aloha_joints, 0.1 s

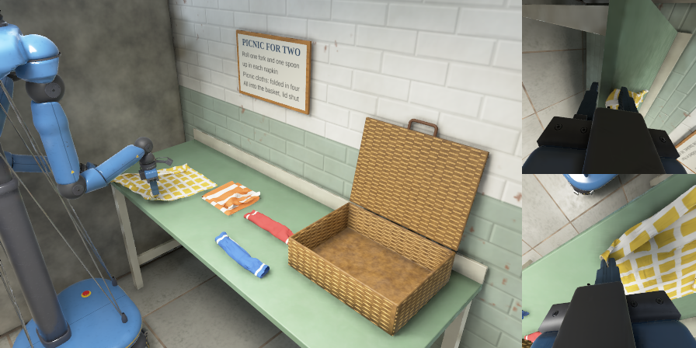R joints -6 -7 112 -1 -101 -154, 406 -181 887, 7 0 -100, 33 94 2, 2. L joints 0 -38 105 13 -16 75, 341 201 824, 78 -7 -62, 62 -5 79, 39. Torso joints 762. Base. Camera -262 -1644 1772, 58 66 -47, 74 -67 -3
[-0.001, -0.660, 1.841, 0.233, -0.283, 1.302, 0.42, -0.113, -0.114, 1.951, -0.010, -1.766, -2.690, 0.02, 0.762, 0.000, 0.000, 0.000]

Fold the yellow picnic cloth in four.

[-0.005, -0.659, 1.850, 0.216, -0.293, 1.321, 0.36, -0.113, -0.114, 1.951, -0.011, -1.766, -2.690, 0.04, 0.762, 0.000, 0.000, 0.000]
